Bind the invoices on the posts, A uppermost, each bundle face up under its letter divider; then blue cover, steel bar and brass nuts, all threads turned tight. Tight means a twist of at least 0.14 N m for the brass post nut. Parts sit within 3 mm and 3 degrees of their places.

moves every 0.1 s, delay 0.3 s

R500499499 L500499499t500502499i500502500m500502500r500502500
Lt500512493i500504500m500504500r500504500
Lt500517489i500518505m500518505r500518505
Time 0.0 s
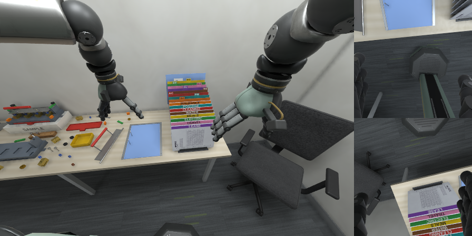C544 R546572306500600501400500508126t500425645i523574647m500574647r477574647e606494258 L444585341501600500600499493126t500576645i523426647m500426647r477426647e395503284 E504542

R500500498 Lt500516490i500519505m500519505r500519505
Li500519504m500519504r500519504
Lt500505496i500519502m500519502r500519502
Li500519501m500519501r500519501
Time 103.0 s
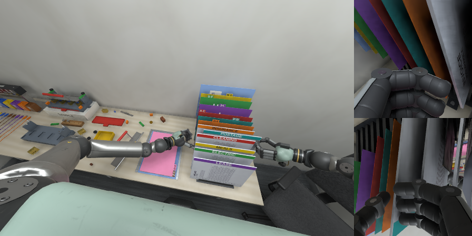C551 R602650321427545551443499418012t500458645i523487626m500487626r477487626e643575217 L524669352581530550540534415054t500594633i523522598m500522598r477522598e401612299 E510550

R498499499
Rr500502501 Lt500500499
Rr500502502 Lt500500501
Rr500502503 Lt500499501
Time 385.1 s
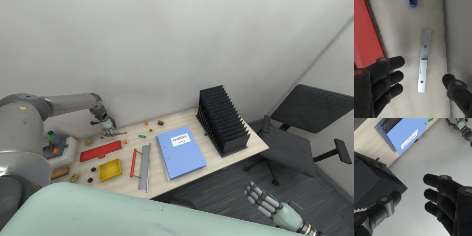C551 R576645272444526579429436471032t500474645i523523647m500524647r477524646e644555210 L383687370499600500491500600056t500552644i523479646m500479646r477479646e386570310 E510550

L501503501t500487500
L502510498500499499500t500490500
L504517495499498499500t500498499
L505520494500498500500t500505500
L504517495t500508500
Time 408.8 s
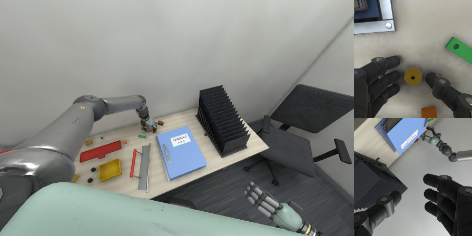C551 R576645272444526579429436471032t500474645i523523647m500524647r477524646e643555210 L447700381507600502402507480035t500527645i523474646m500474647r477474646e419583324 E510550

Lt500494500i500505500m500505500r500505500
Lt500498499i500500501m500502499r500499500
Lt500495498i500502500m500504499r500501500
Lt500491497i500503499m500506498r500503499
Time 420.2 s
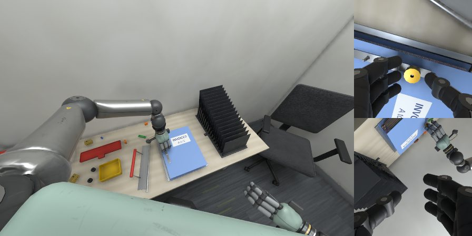C551 R576645272444526579429436471032t500474645i523523647m500524647r477524646e643555210 L478683340506599491441511580033t500526645i523476647m500476646r477476646e412583322 E510550

L500499498500447500500
L499499497500447500500
L500499497501447500500
L501500498501447500500e502509497
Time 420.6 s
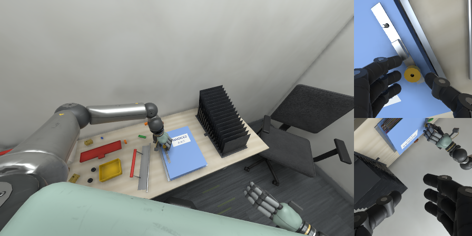C551 R576645272444526579429436471032t500474645i523523647m500524647r477524646e644555210 L478683339511599499401511512033t500526645i523476647m500476646r477476646e405587318 E510550

L501500498500450500500
L500499498500469500500
L499499499501489500500
hold
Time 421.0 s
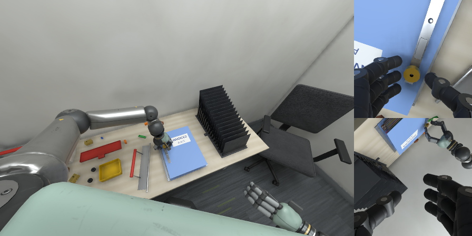C551 R576645272444526579429436471032t500474645i523523647m500524647r477524646e644555210 L478683339508599507423511438033t500526645i523476647m500476646r477476646e404592315 E510550

L499500499
hold
hold
L500502501497500502500t500497500i500504500m500503500r500503500e509497506
L501505503495500503500t500494500i500506500m500506500r500505500e516496510
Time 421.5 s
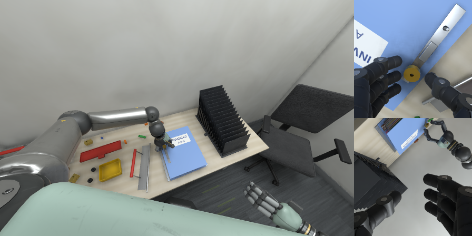C551 R576645272444526579429436471032t500474645i523523647m500524647r477524646e644555210 L478683339507599509436512424033t500526645i523476647m500476646r477476646e405593315 E510550

L501503503497500502500t500491500m500509500e512494509
L499500500499501501500t500496500i500506499m500504500r500505500e505494505
L499499499500503500500t500501500i500505500m500501500r500505500e501496502
L499499499500509500500m500499500r500505500
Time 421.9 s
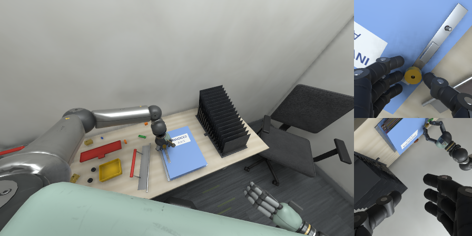C551 R576645272444526579429436471032t500474645i523523647m500524647r477524646e643555210 L478684340504600505435506424026t500523645i523480647m500479646r477479647e408592317 E510550

L499499500500526500500t500495498i500501499m500503499r500500499
L499499500500543500500t500490498i500502499m500506499r500501499
L499500500499551500500t500487496i500503498m500507498r500502498
L499500500499552500500e503488506
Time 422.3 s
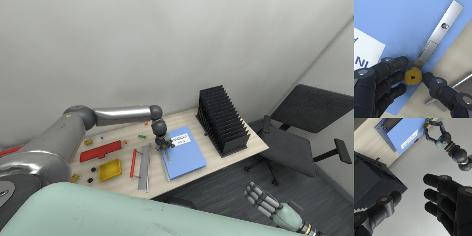C551 R576645272444526579429436471032t500474645i523523647m500524647r477524646e644555210 L478684340504600504427506432024t500522645i523485647m500480647r477484646e409590318 E510550

L500499500500552499500i500503499m500507498r500503499
L500499500500553499500m500508498
L500500500499553500500
L501500500499553500500t500492497
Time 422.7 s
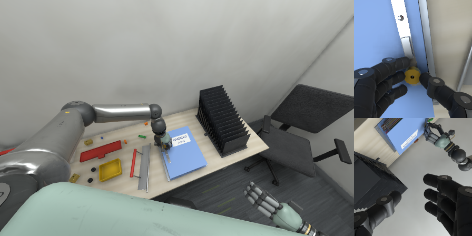C551 R576645272444526579429436471032t500474645i523523647m500524647r477524646e644555210 L478684340505600500400505501019t500518644i523487645m500481647r477486645e409587320 E510550

L500499499500552500500m500509497e511488508
L500499499500553500500
L500500499499553500500
L500500499499552500500
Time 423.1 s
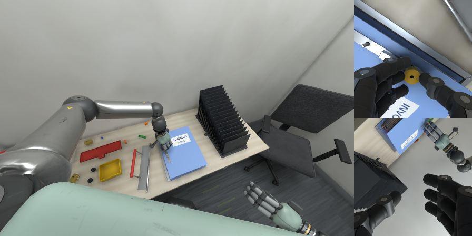C551 R576645272444526579429436471032t500474645i523523647m500524647r477524646e644555210 L478684340504600495431506572019t500518644i523489645m500481647r477487644e412582322 E510550

L499500498500553500500
L499499498500552500500
L499499498499552500500
L499500499499553500500
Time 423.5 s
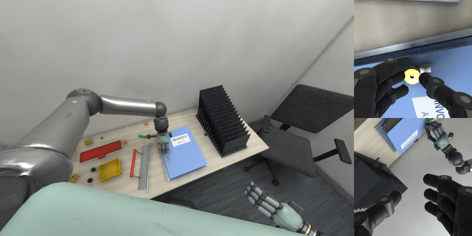C551 R576645272444526579429436471032t500474645i523523647m500524647r477524646e643555210 L478684340499600494504506600018t500517644i523489645m500481647r477487644e417577326 E510550

L498500499500553500500t500492498
L498500499500552500500
L498500499500553500500
L497500499499553500500t500495499i500499501m500507498r500498501
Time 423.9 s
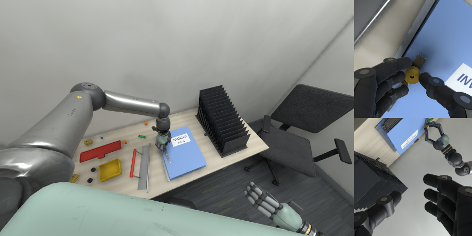C551 R576645272444526579429436471032t500474645i523523647m500524647r477524646e643555210 L479684340495600496574506567018t500517644i523489645m500481647r477488644e422573328 E510550

L497500499499552500500t500498499i500497501m500506498r500497501
L497500499500552500500t500497499m500505499e502494501
L497500500500553500500e496500499
L497501500500548500500
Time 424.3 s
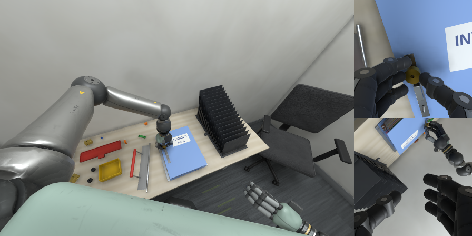C551 R576645272444526579429436471032t500474645i523523647m500524647r477524646e643555210 L479684340494600500600506493018t500518645i523488645m500482646r477487645e425568329 E510550

L497501500500530500500m500503499
Lt500495498
hold
hold
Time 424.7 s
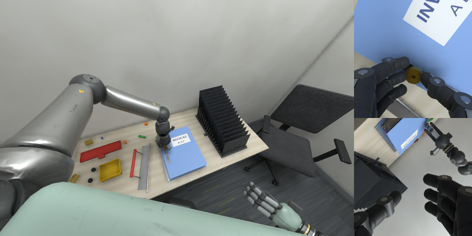C551 R576646272444526579429436471032t500474645i523523647m500524647r477524646e643556210 L479685340496600504570506429018t500520645i523486646m500483646r477485645e425566330 E510550

Lt500496499m500502500
Lt500499500m500501500
L498500500t500501500m500499500
Li500499500r500499500
Lt500501500i500498500m500499500r500498500
Li500498500m500498500r500498500
Lt500502500i500496500m500496500r500496500
Lt500505499i500492500m500494500r500494500
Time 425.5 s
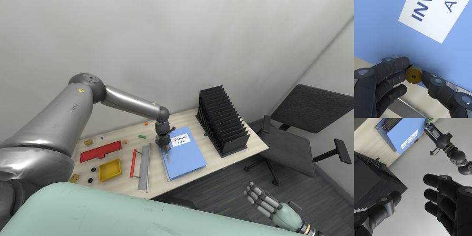C551 R576646272444526579429436471032t500474645i523523647m500524647r477524646e643556210 L478685340496600504567506426021t500521645i523486646m500482646r477484645e425565330 E510550

Lt500506500i500492501r500494501
hold
Lt500505500r500497501
L499498498
L500496498500497500500i500499500
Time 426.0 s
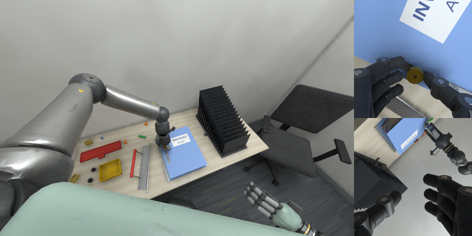C551 R576646272444526579429436471032t500474645i523523647m500524647r477524646e643556210 L478685340496600504567506426029t500525644i523479646m500477646r477479645e425566329 E510550

L500496499500478500500t500502501
L499497500501457500500t500499501
L498499500501449500500t500498500
L498500500501447500500t500498500
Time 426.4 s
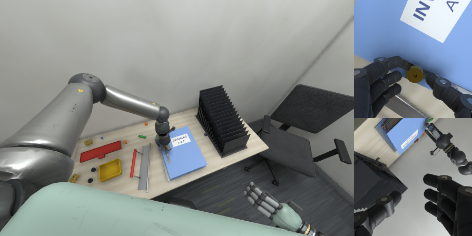C551 R576646272444526579429436471032t500474645i523523647m500524647r477524646e643556210 L478684340496600504569506427034t500528644i523476647m500476646r477476646e425565329 E510550

L499500500500446500500
L499499500501446500500t500499500
L499499499501447500500e494510497
L499500499501447500500
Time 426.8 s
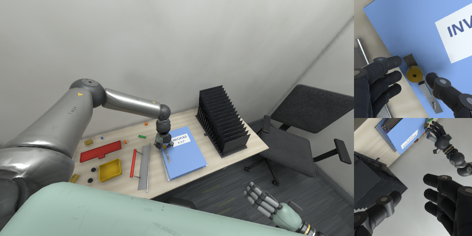C551 R576646272444526579429436471032t500474645i523523647m500524647r477524646e643556210 L478684340494600501599506490033t500527645i523476647m500476646r477476646e423570328 E510550

L498499499501447500500
L498499499501447500500
L498500499500447500500
L499500499500447499500
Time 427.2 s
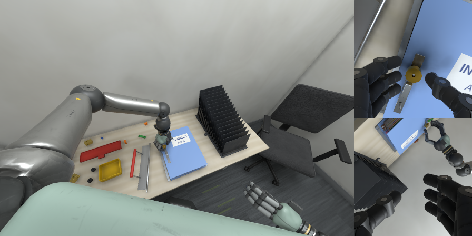C551 R576645272444526579429436471032t500474645i523523647m500524647r477524646e643555210 L478683340495600496575506566033t500527645i523476647m500476646r477476646e420575327 E510550

L499500498501447500500e491508495
L499499498501447500500
L500499499501447500500
L499500498500446500500
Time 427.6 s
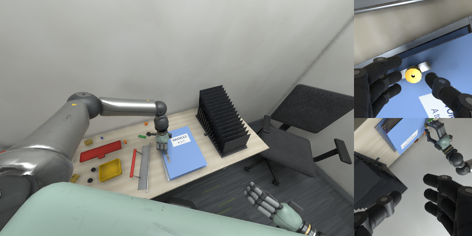C551 R576645272444526579429436471032t500474645i523523647m500524647r477524646e643555210 L478683340500600493503507600033t500527645i523476647m500476646r477476646e415581324 E510550

L499500499501447500500
L499499499501447500500
L499499498500446499500e493508494
L500500498501446499500e496501498
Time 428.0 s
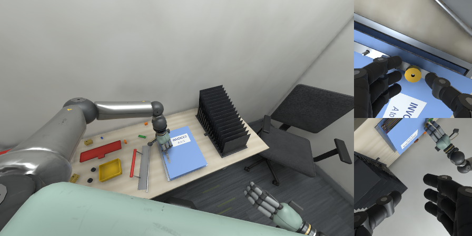C551 R576645272444526579429436471032t500474645i523523647m500524647r477524646e643555210 L478683339504600495430506571033t500527645i523476647m500476646r477476646e411585321 E510550

L499500499501447500500e499499500
L499499499500447500500
L500499499500446500500e503500501
L500499499501450500500e505497503
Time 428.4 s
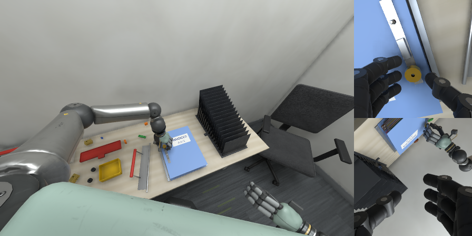C551 R576645272444526579429436471032t500474645i523523647m500524647r477524646e644555210 L478683339506600500400506497033t500527645i523476647m500476646r477476646e408588319 E510550

L500499500501469500500
L499500498500490500500
hold
hold
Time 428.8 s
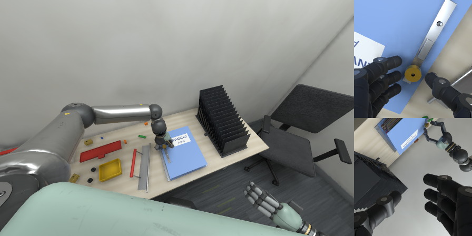C551 R576645272444526579429436471032t500474645i523523647m500524647r477524646e643555210 L478683340504600505432506427033t500527645i523476647m500476646r477476646e409588319 E510550

L499502500t500499500i500502500m500501500r500501500
L499505501t500495500i500505500m500504500r500505500
L499504501t500492500m500508500
Lt500495500i500505500m500504500r500505500
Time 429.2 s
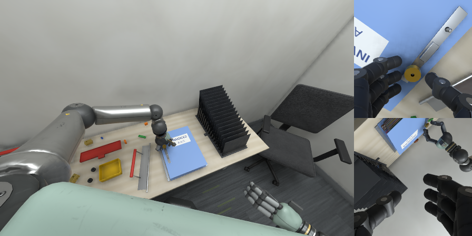C551 R576645272444526579429436471032t500474645i523523647m500524647r477524646e643555210 L478683339503600505439506421033t500527645i523476647m500476646r477476646e409588319 E510550

L499500499500503500500t500495500i500505500m500504500r500505500
L499499499500509500500t500501500i500505500m500504500r500505500
L499499499500526499500t500498500i500500499m500501500r500500499
L499500500499543499500t500494498i500501499m500503499r500500499
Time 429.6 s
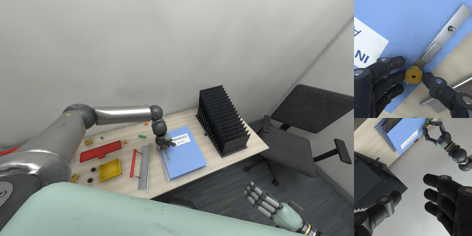C551 R576645272444526579429436471032t500474645i523523647m500524647r477524646e643555210 L478685340503600505439506421022t500522645i523480647m500481646r477481646e409589319 E510550

L499500500499550500500t500489496i500502499m500504498r500502499e502489505
L499499500500552500500i500503499m500506498
L499499500500553500500i500503499m500507498r500503499
L500499500500553500500t500491497
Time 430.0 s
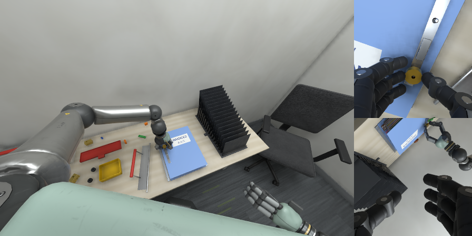C551 R576645272444526579429436471032t500474645i523523647m500524647r477524646e643555210 L478685340505600503414506450022t500521645i523483646m500481647r477483646e409587319 E510550

L500499500500553500500m500508498e509487508
L500499500499552500500i500501500r500501500
L500499500499552500500
L500499499500553500500m500509497
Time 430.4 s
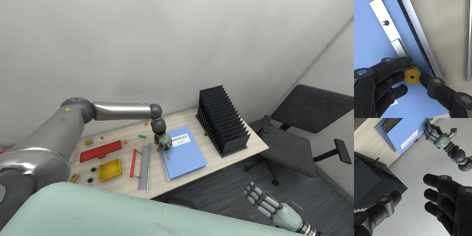C551 R576645272444526579429436471032t500474645i523523647m500524647r477524646e644555210 L478685340505600498404506527020t500519644i523486645m500481647r477486645e411583322 E510550

L499499499500553500500i500501500r500501500
L499499499499553500500m500510497e516486508
L499499499499553500500
L499499499500552500500
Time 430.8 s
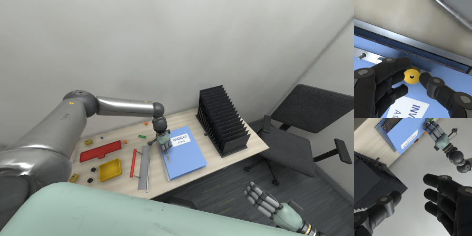C551 R576645272444526579429436471032t500474645i523523647m500524647r477524646e643555210 L478685340503600495451506587020t500518644i523487645m500480647r477487645e415578325 E510550

L499499499500552500500
L498499499500553500500
L498499499500552500500e514486505
L498500499499552500500
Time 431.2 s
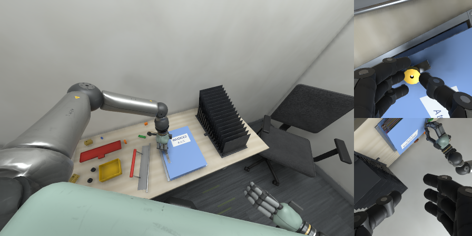C551 R576645272444526579429436471032t500474645i523523647m500524647r477524646e643555210 L478684340498600494529506596019t500518644i523488645m500480647r477488645e421572328 E510550

L498500499499553500500m500510497e508496502
L497500499500553500500e501501500
L497500499500552500500t500494498m500509497e500501500
L497500500500552500500t500498500i500498501m500506498r500498501e500500500
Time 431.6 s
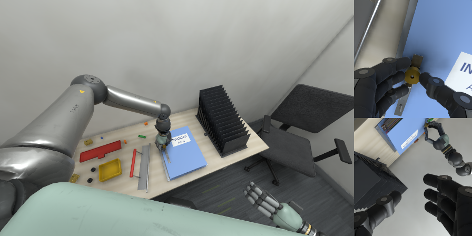C551 R576645272444526579429436471032t500474645i523523647m500524647r477524646e643555210 L479684340495600497589506546019t500518644i523488645m500481647r477488645e426566330 E510550

L497501500500553500500e496502499
L497501500500548500500
L497501499500530500500
Lt500494498m500503499
